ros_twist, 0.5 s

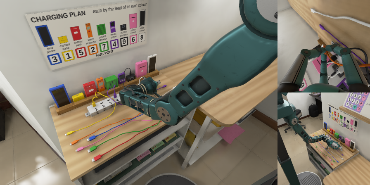R 513 -163 60, 49 -74 -47, 53 67 -52, 5, tips 0 -2 149, 13 8 152, -13 7 151. Base. Camera 10 283 592, 61 -42 -67, -55 -83 1

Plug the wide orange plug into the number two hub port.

twist: {linear: {x: 0.000, y: 0.000, z: 0.017}, angular: {x: 0.00, y: 0.00, z: 0.00}}
gripper: {position: 0.013}
thumb: {thumb_x: 0.000, thumb_y: 0.002, thumb_z: -0.001}
index: {index_x: -0.004, index_y: -0.002, index_z: -0.004}
middle: {middle_x: 0.004, middle_y: -0.002, middle_z: -0.004}
cmd_vel: {linear: {x: 0.000, y: 0.000}, angular: {z: 0.000}}
